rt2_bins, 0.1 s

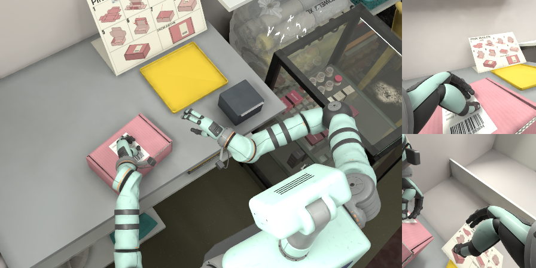R 535 -33 1020, 73 37 -57, 51 26 82, 49, tips 12 9 104, 18 70 105, 3 70 105. L 585 137 940, 32 -58 -75, -95 -23 -23, 17, tips 13 -25 105, 18 -54 105, 4 -55 105. Base. Camera -108 393 2340, 39 -29 -87, -49 -87 7

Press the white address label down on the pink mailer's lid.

0 128 128 128 128 128 128 100 128 128 128 128 128 128 128 128 128 126 136 129 128 128 128 196 128 128 128 128 128 128 128 128 128 128 128 128
